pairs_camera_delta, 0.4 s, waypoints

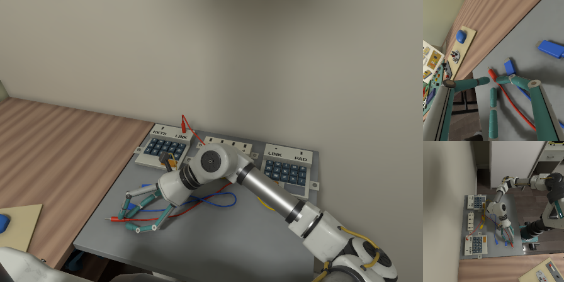R -214 197 767, -78 53 33, 61 53 59, 18, tips 0 -16 200, 13 6 199, -14 8 199. Base. Camera 673, -2 -75 -67

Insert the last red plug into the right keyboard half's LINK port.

position x=-5 y=-2 z=+6 rotation rx=-0.2 ry=-0.1 rz=-0.1 grip=+3 thumb thumb_x=+0 thumb_y=+0 thumb_z=+0 index index_x=+2 index_y=+3 index_z=+1 middle middle_x=-1 middle_y=+0 middle_z=+0
